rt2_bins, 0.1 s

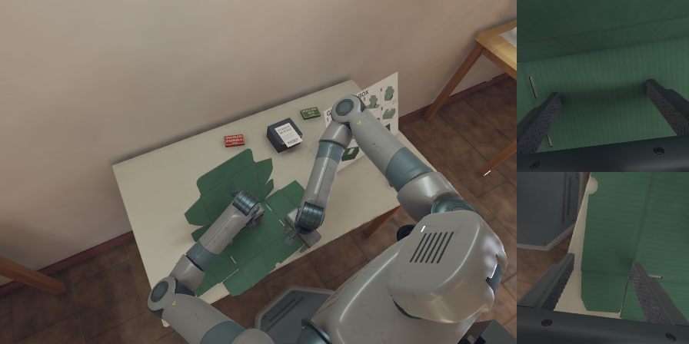R 345 -103 35, 6 0 -100, 100 -1 6, 80. L 493 23 15, 4 0 -100, -2 -100 0, 122. Base. Camera 159 279 1149, 38 -35 -85, -62 -78 4

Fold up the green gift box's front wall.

0 129 127 124 128 128 128 95 128 128 128 128 128 128 12 128 128 128
